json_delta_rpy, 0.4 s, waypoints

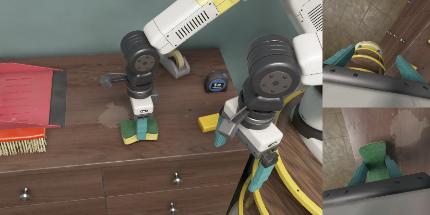R 598 -329 53, 0 0 -100, -26 -97 0, 45. L 511 -50 201, 0 0 -100, 0 -100 0, 110. Camera 870 220 810, -35 -57 -74, -88 48 5

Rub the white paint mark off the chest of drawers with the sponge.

{"right": {"position": {"x": -78.8, "y": 1.0, "z": -9.5}, "rotation": {"roll": 0.1, "pitch": 0.1, "yaw": 0.0}, "grip": 0.40}, "left": {"position": {"x": -0.2, "y": 0.2, "z": 0.1}, "rotation": {"roll": -0.1, "pitch": -0.1, "yaw": 0.0}}}
